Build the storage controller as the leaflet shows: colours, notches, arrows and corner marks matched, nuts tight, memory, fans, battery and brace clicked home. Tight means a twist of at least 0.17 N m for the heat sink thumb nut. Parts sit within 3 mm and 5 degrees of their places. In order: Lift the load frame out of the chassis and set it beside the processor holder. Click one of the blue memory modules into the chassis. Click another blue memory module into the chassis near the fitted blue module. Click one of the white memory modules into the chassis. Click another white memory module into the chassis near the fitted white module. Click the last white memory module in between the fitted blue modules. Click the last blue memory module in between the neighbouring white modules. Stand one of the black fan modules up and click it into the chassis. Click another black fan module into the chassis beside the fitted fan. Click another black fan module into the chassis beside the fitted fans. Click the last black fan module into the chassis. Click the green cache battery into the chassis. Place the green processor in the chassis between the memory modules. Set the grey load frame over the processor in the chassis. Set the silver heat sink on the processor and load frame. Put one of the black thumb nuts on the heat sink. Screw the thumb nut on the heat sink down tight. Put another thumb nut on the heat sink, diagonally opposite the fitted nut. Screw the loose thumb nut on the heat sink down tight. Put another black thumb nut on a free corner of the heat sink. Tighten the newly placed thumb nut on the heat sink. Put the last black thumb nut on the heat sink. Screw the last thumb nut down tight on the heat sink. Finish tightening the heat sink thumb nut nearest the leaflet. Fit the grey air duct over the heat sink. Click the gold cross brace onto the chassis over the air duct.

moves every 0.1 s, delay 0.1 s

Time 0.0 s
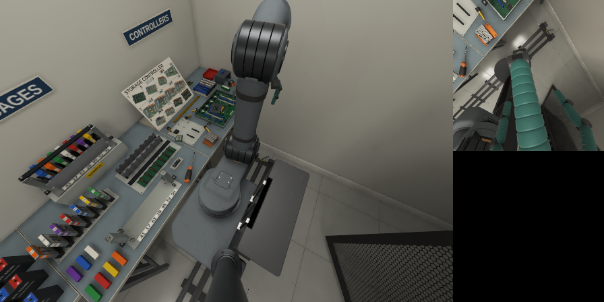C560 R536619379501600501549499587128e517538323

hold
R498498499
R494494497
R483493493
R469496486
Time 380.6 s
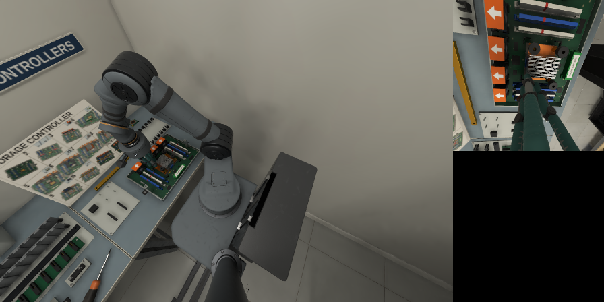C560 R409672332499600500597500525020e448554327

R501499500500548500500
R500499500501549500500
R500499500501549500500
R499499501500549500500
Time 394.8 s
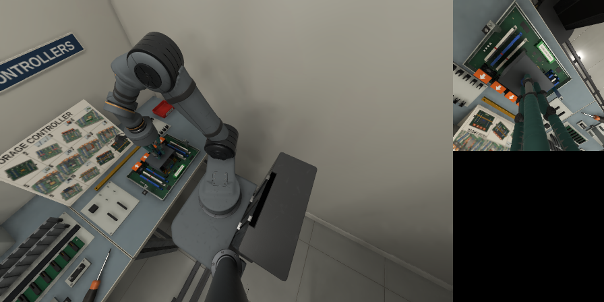C560 R421659337501600500587499451019e464547329

R499513500
R500510500
R501508500
R500507500
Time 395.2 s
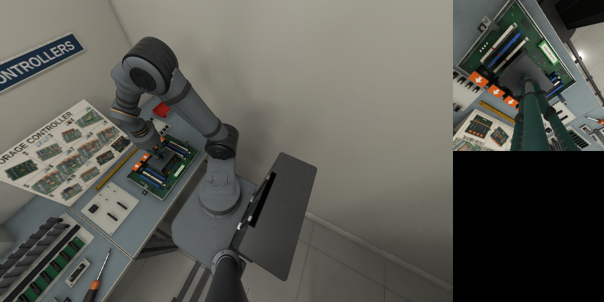C560 R421665337500600500587500452020e461549329

R500506500
R500505500
R500504501
hold
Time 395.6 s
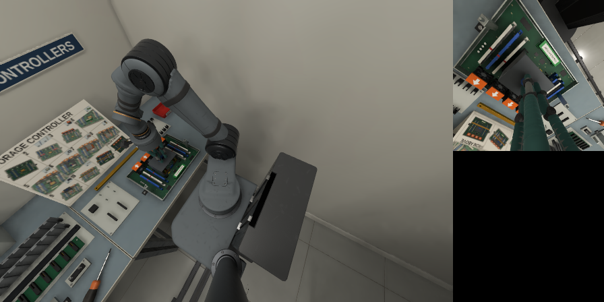C560 R421667337499600500587501451019e460550330

hold
R499504501500499499510
hold
R499503501500500499500
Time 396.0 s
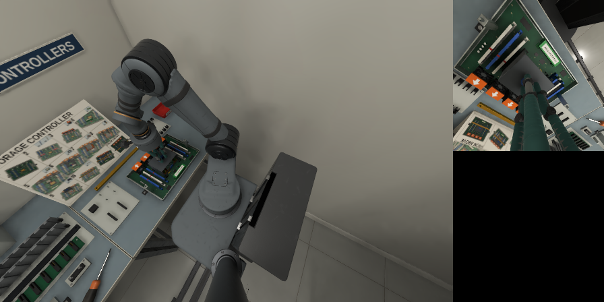C560 R421667337500600500588500452022e460550330

hold
hold
hold
R500494500
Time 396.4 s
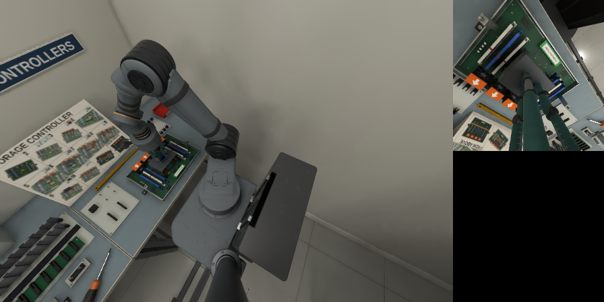C560 R421667337500600500588500452029e459550330

R499486500500500500511
R491477499
R479472497
R460482496
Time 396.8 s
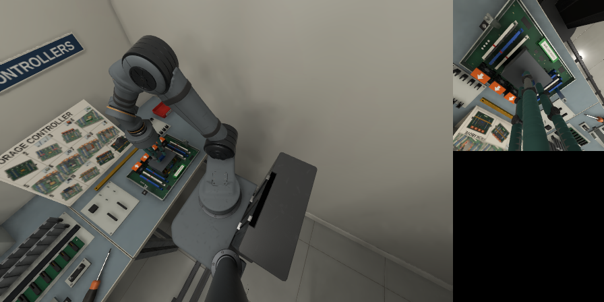C560 R416658337500600500588500452041e461547329

R445495495
R437501494
R437501493
R439500493
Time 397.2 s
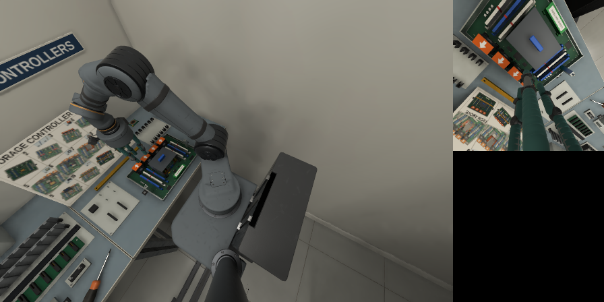C560 R391657335501600500588499452041e441554327

R439500494
R439505494
R442511494
R453522495
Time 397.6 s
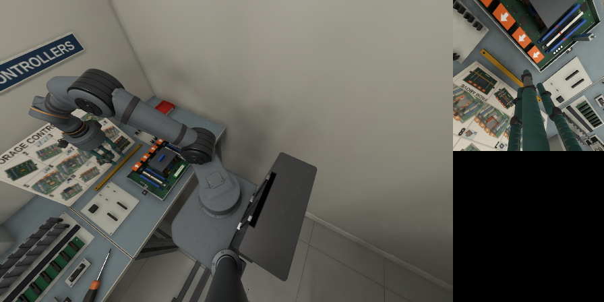C560 R368658332501600500588499452041e424563325

R465531497
R479537499
R488539500e489527501
R495531501
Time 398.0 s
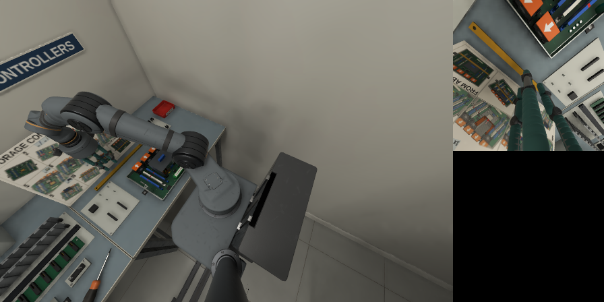C560 R354674331501600500588499452041e408579323

R499520501
R500509500
hold
hold
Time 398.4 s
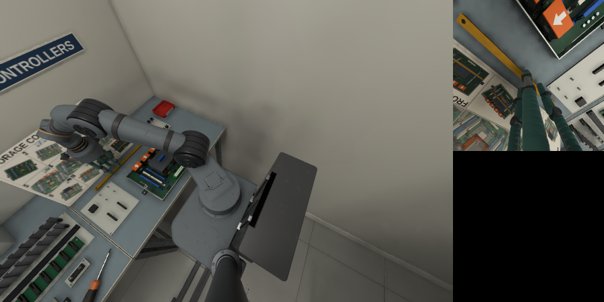C560 R353680331500600500588500452041e407582323

hold
hold
hold
hold
R500507500
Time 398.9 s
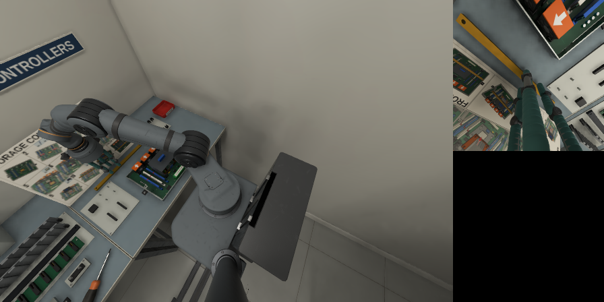C560 R354679331500600500588500452041e407582324

R500513500
R500515500
R500513501500501501500
R500508500
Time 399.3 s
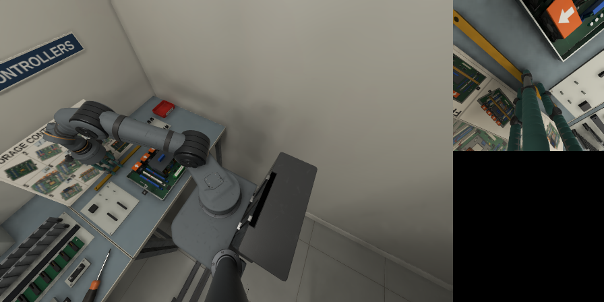C560 R354685331500600500587500451041e406585324

hold
hold
R500500500500500500479
hold
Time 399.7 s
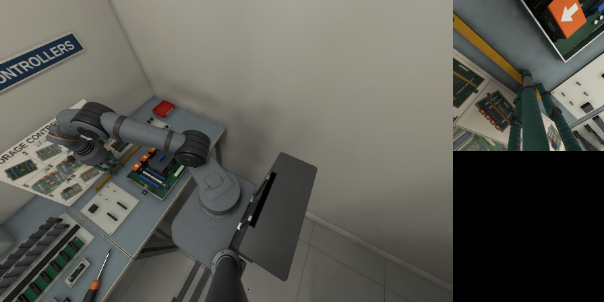C560 R354686331499600500587501451041e406586324

hold
hold
hold
hold
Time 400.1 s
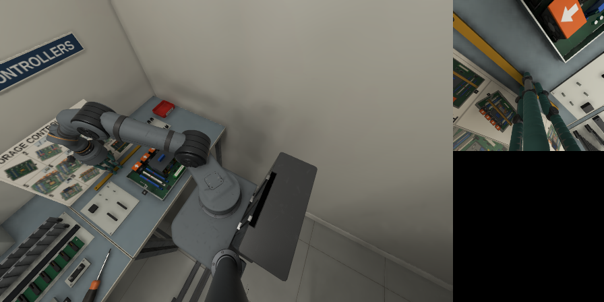C560 R354686331499600500587501451029e406586324

hold
hold
hold
hold
R500494500
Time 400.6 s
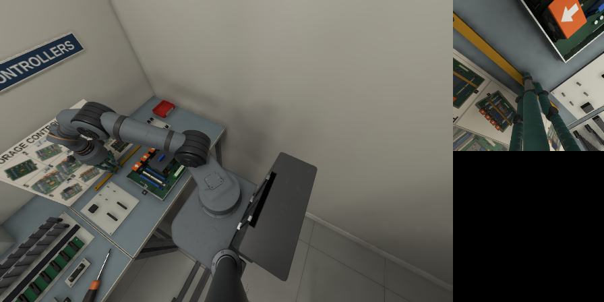C560 R354686331499600500587501451028e406586324

R501486500
R502475500
R504465499
R509461499
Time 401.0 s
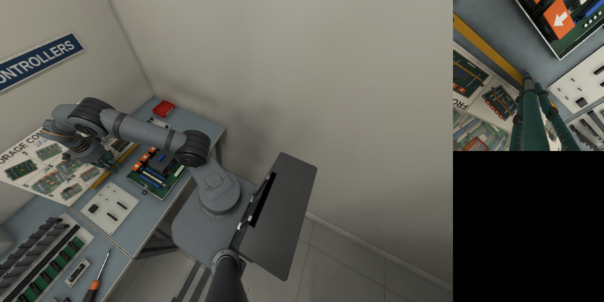C560 R354678331499600500587501451028e408582324

R516462499
R525466499
R535471499
R546479498
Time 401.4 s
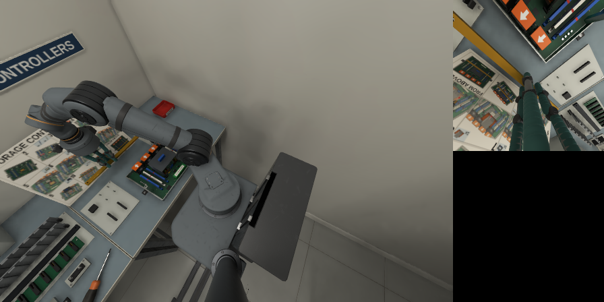C560 R363662331498600500587502451028e417569323

R554487497
R557494497
R557499498e543481503
R557500498500500498500e543484502
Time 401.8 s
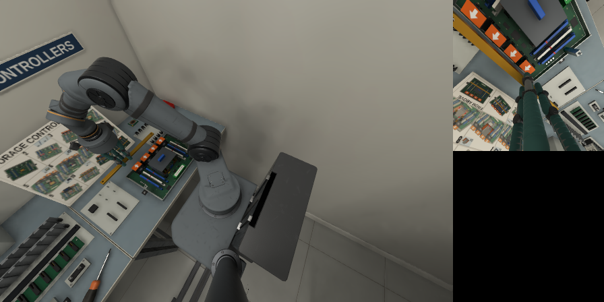C560 R386657329498600500587502451028e436556324

R558500497
R558500497
R555501497
R548504498
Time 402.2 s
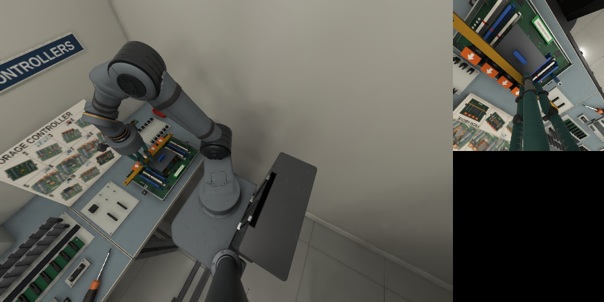C560 R411658328498600501587502451028e456548325

R538507499
R521511499
R506512500
R500508500
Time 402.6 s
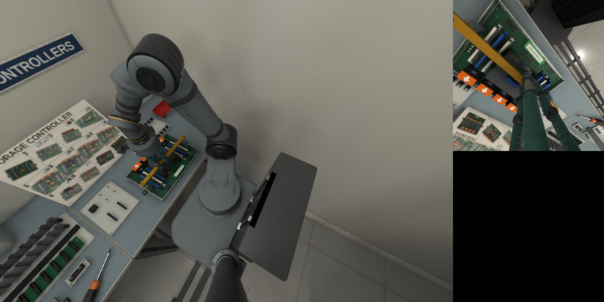C560 R425662328499600500587501451028e465546324

R499502500
hold
hold
hold
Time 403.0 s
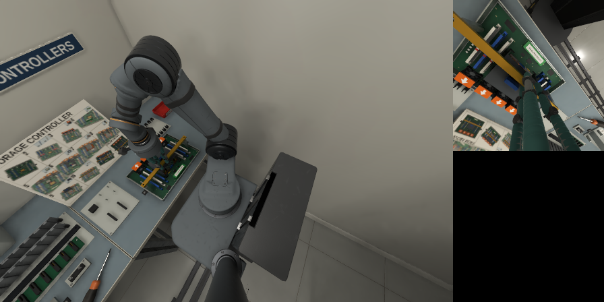C560 R425663328500600500587500451028e465546324

hold
hold
R499502499500499500500
R499505498
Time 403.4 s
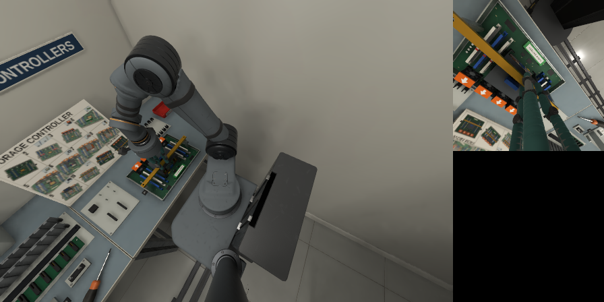C560 R425663327500600500587500451028e465546324

R499507499
R500508500
R500510500
R500511500
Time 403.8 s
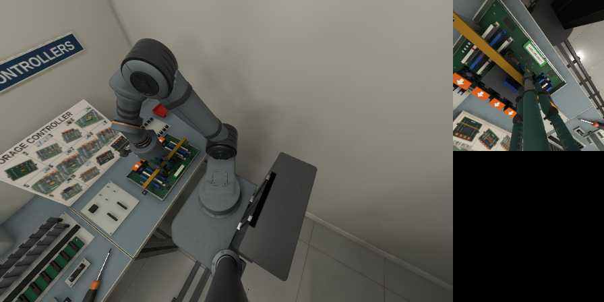C560 R424667327500600500588500452028e462548324

R499511500
R499514500
R499515500
hold
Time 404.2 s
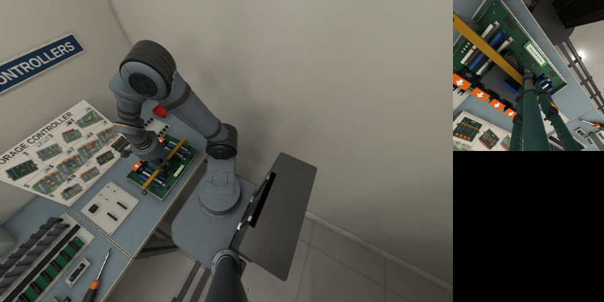C560 R424667327499600501587502452028e461548325

hold
hold
R499509500
R499505500
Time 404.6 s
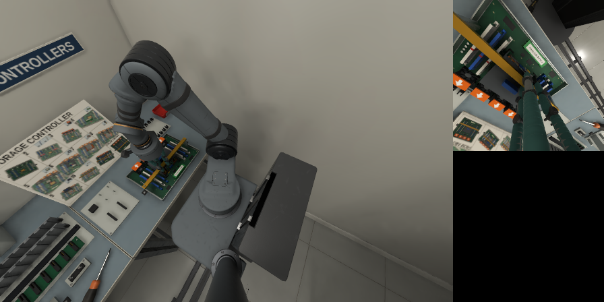C560 R424667327499600501587501452028e461548325

R499501500
R499498500
R499497500
hold
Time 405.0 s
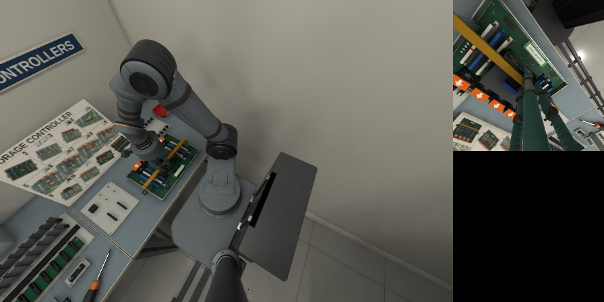C560 R425667327499600500587501452028e462548324

hold
R499497500500500499510
R499497500500500499507
R499498500
hold
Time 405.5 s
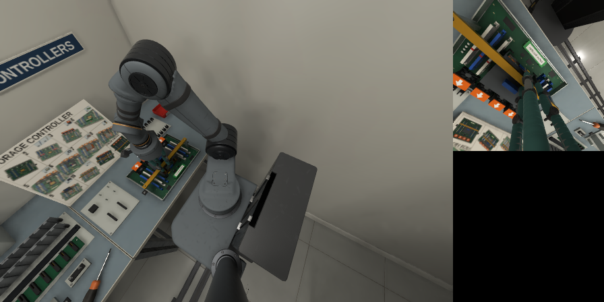C560 R424667327500600500588500452035e462548324

hold
hold
R501495500
R501489500500500500540
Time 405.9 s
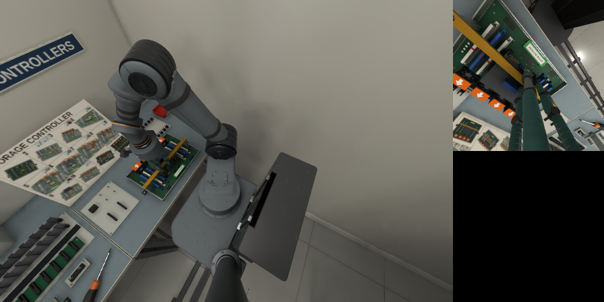C560 R424666327500600500587500452035e462548324

R500480500500500500540
R500471500500500500540
R500463500500500500540
R500458500500500500540
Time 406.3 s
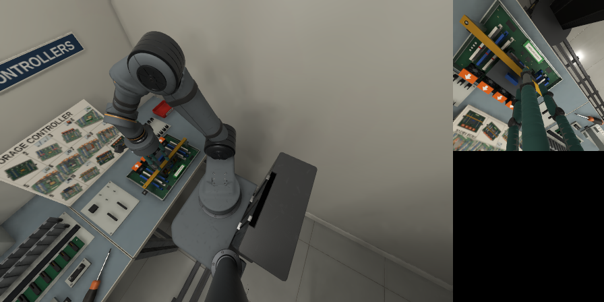C560 R425656327500600500587500452055e468544324

R500459499
R500465499
R500476500
R500486500
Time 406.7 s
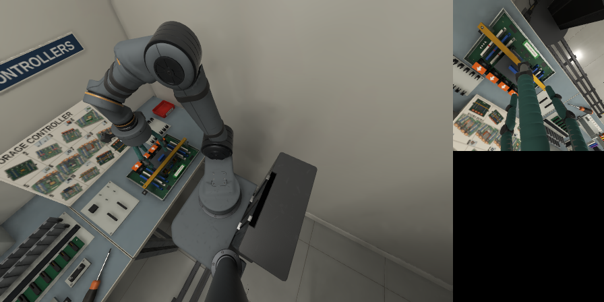C560 R424639327499600500587501452090e477540323

R500494500
hold
hold
hold
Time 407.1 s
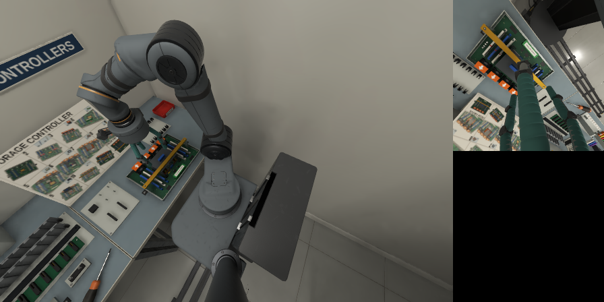C560 R424637327500600500587500452090e479540323

hold
hold
hold
hold
